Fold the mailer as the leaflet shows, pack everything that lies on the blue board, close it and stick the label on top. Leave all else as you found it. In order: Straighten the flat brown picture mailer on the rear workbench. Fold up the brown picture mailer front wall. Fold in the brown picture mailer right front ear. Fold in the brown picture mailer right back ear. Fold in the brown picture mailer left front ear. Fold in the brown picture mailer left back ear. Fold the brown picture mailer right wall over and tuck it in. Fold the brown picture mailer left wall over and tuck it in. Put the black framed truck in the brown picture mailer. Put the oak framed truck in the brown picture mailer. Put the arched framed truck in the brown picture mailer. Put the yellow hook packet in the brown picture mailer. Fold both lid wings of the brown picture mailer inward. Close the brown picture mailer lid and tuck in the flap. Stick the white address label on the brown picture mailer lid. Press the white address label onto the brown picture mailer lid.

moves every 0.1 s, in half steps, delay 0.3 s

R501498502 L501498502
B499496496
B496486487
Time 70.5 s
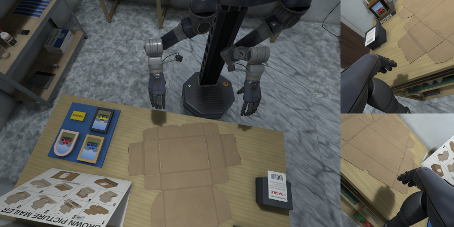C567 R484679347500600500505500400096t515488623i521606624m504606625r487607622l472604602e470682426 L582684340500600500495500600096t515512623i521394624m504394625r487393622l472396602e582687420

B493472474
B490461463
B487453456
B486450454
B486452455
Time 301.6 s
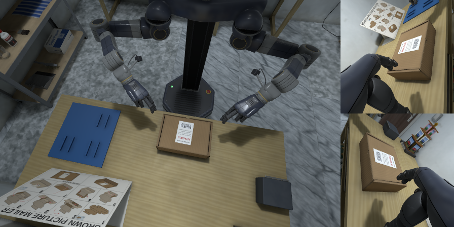C567 R464678337510597478571478434096t515488623i524606624m506606626r490541566l479539560e406652430 L568677320485597483589521540096t515512623i524394624m506393625r490460566l479461559e653656387

R499498503500502500500
hold
hold
hold
hold
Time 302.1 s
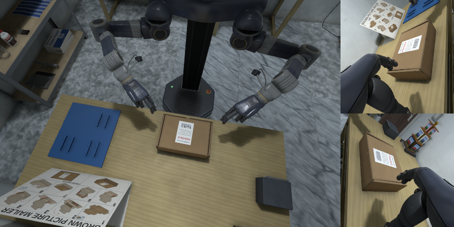C567 R465678336509597479571479433096t515488623i524606624m506606626r490541566l479539560e406652430 L568677319485597483589521540096t515512623i524394624m506393625r490460566l479461559e653656387

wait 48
L476500487504510491500
L453504472509520480500
L443506464510524478500e443454406
L443504464510524478500e436456413
L445502467508524479500e427462418
L446504469508522479500
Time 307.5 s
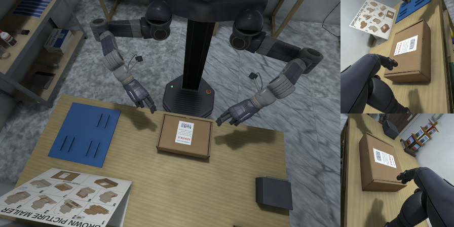C567 R465678336509597479571479433096t515488623i524606624m506606626r490541566l479539560e406651429 L560678314494599490595509530096t515512623i524394624m506393625r490460566l479461559e646650372

L447504466508522479500
L443508467508522479500
L433518470508520481500
L428528478505516485500e401494452
L441538487502510492500e428504469
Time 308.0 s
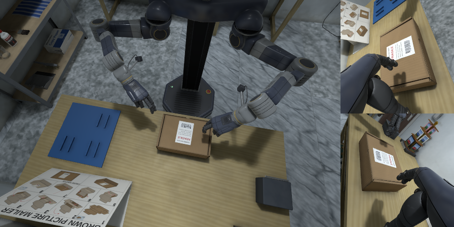C567 R465678336509597479571479433096t515488623i524606624m506606626r490541566l479539560e406652430 L546680305514599498599487508096t515512623i524394624m506393625r490460566l479461559e623641352

R502498503 L460542496
L484540500
L498530501
L502516503500500500500
L503506501
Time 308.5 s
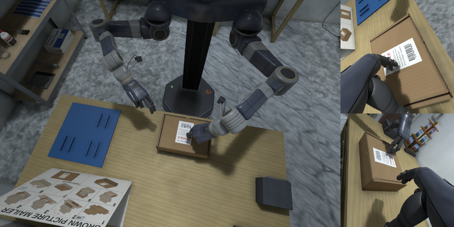C567 R464678336509597479571479433096t515488623i524606624m506606626r490541566l479539560e406652430 L532690301521598500598479499096t515512623i524394624m506393625r490460566l479461559e607644344

L502496496
L500484488
L497482479
L496492474
L498510478
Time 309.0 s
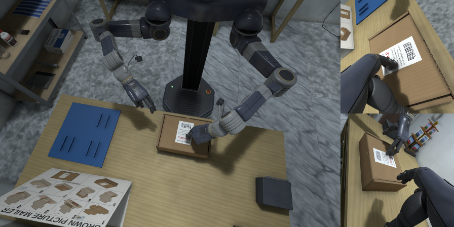C567 R464678336509597479571479433096t515488623i524606624m506606626r490541566l479539560e406652430 L532690300520598500598480499096t515512623i524394624m506393625r490460566l479461559e607645344

L499522487
L500516496e496500500
L504510500e497496499
Le497502499
hold
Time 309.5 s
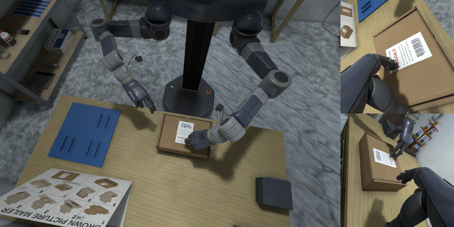C567 R464678336509597479571479433096t515488623i524606624m506606626r490541566l479539560e406652430 L530691295520598500598480499096t515512623i524394624m507395625r490460566l479461559e602645343

hold
Lm499497501
Lm498497501
hold
L513484506501498497500
L529446513500494500500m498496500
L549432527495488508500m500500499
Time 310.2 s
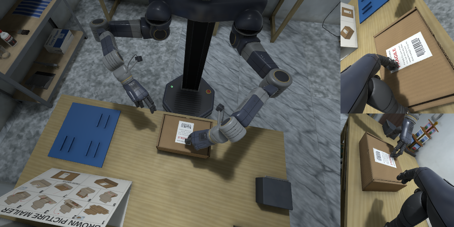C567 R465678336509597479571479433096t515488623i524606624m506606626r490541566l479539560e406652430 L531691294519598500598481499096t515512623i524394624m507395625r490460566l479461559e602645343

L570454547491480517500e611492545
L581478557490476522500m501502500e631508566
L583486557489476525500
L580490555489476525500
L577492554491474524500
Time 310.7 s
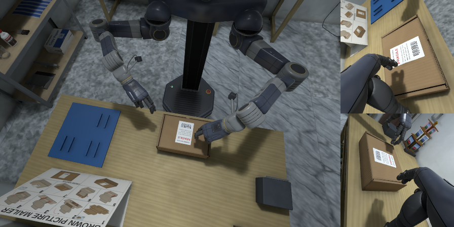C567 R465678336509597479571479433096t515488623i524606624m506606626r490541566l479539560e406652430 L544680303509600496599492514096t515512623i524394624m506393625r490460566l479461559e625642353

L578492556491474524500e588540608
L578490556491476524500e575542618
L558492542492482519500
L525498518
L504500502
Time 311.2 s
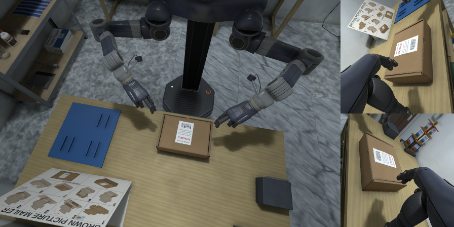C567 R465678336509597479571479433096t515488623i524606624m506606626r490541566l479539560e406652430 L565677317487598485592517536096t515512623i524394624m506394625r490460566l479461559e651653382

hold
hold
hold
hold
L504498502
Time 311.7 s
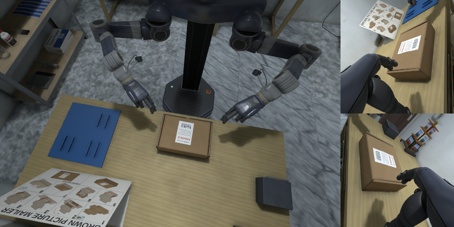C567 R465678336509597479571479433096t515488623i524606624m506606626r490541566l479539560e406652429 L568677319485597483590521539096t515512623i524394624m506394625r490460566l479461559e654655387

hold
hold
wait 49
L480502491504510491500
L462504479508520481500
L452504475510522478500
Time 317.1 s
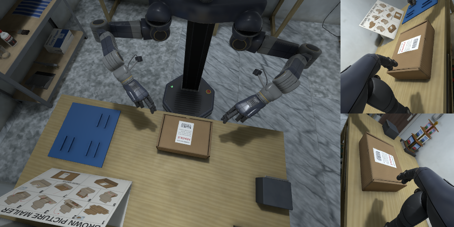C567 R465678336509597479571479433096t515488623i524606624m506606626r490541566l479539560e406652429 L569677320485597484590521539096t515512623i524394624m506394625r490460566l479461559e654655387

L451504476510522478500
L452504478510522478500e439460425
L454504478508522479500e433462431
L453504477508524479500
L449508477508522479500
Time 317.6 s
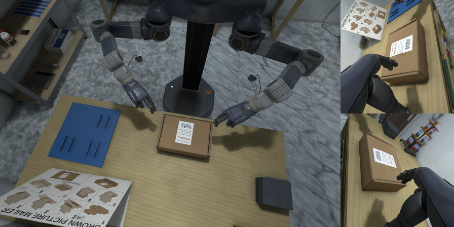C567 R465678336509597479571479433096t515488623i524606624m506606626r490541566l479539560e406652429 L560678314498600492597504525096t515512623i524394624m506394625r490460566l479461559e644648370

L438518479508520481500
L433530482505516485500
L444538489502510492500e437508465
L464542498e469512484
L483538503e489514493
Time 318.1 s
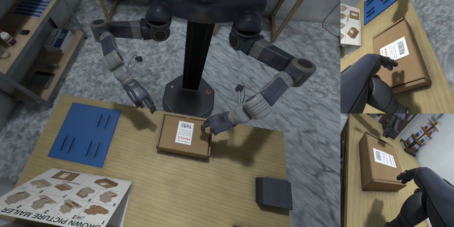C567 R465678336509597479571479433096t515488623i524606624m506606626r490541566l479539560e406652429 L544682307518598500598482502096t515512623i524394624m506394625r490460566l479461559e618641349

L497530502
L501516502
hold
Lm500499500
hold
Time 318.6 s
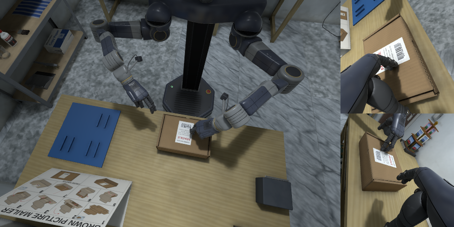C567 R465678336509597479571479433096t515488623i524606624m506606626r490541566l479539560e406652430 L537691306521598500598479499096t515512623i524394624m506394625r490460566l479461559e614644347

Lm500498500
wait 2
Lm500497500
L512482504501498497500
L528444509498494501500
L544430515496488509500m501500500
L559452525492482519500m500501500e581490549
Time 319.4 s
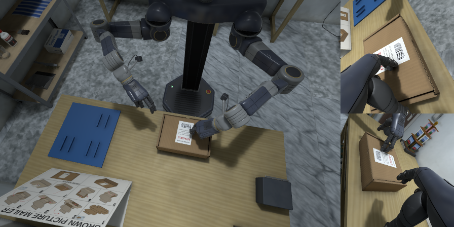C567 R465678336509597479571479433096t515488623i524606624m506606626r490541566l479539560e406652429 L537691306520598499598480499096t515512623i524394624m506394625r490460566l479461559e615644348

L569476529490478522500
L571488530491476524500m500501500
L569490529491474524500
L569490529491474524500
L567490530489476525500e566540591
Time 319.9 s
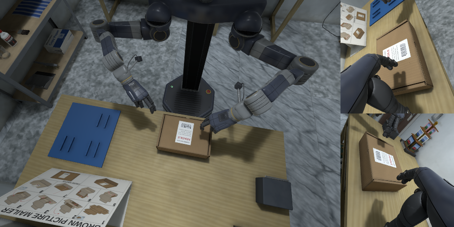C567 R465678336509597479571479433096t515488623i524606624m506606626r490541566l479539560e406652430 L549680311509600496599492513096t515512623i524394624m506393625r490460566l479461559e631642358

Re500500496 L567492530488476523500e559540598
L551494523491480517500
L523496512
L504498502501498502500
hold
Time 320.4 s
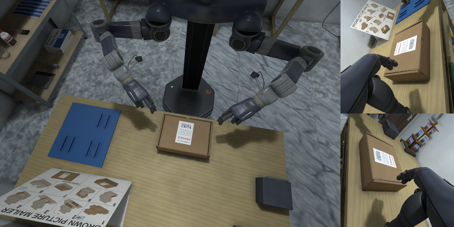C567 R465678336509597479571479433096t515488623i524606624m506606626r490541566l479539560e406653429 L567677318488598485592517536096t515512623i524394624m506393625r490460566l479461559e652653383

hold
hold
hold
hold
hold
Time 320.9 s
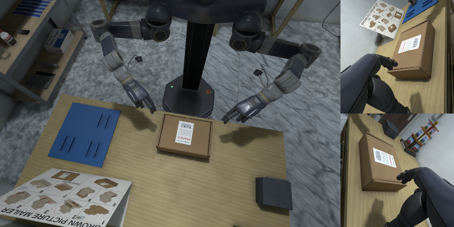C567 R465678336509597479571479433096t515488623i524606624m506606626r490541566l479539560e406652429 L569677319485597484590521539096t515512623i524394624m506393625r490460566l479461559e654655388

hold
hold
hold
hold
hold
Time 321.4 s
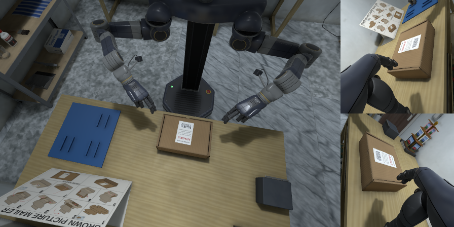C567 R465678336509597479571479433096t515488623i524606624m506606626r490541566l479539560e406652429 L569677319485597484590521539096t515512623i524394624m506393625r490460566l479461559e654655387

hold
hold
hold
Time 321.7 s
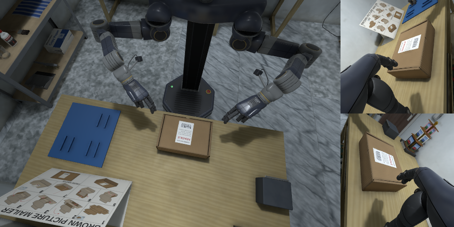C567 R465678336509597479571479433096t515488623i524606624m506606626r490541566l479539560e406652429 L569677319485597484590521539096t515512623i524394624m506393625r490460566l479461559e654655387

hold
hold
hold
hold
hold
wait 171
done
